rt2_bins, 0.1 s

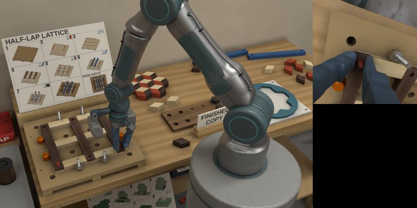R 363 296 67, -1 6 -100, -2 100 6, 18. Base. Camera -657 631 1077, 72 -34 -60, -41 -91 2

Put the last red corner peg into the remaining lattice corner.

0 128 128 132 128 128 128 204 128 128 128
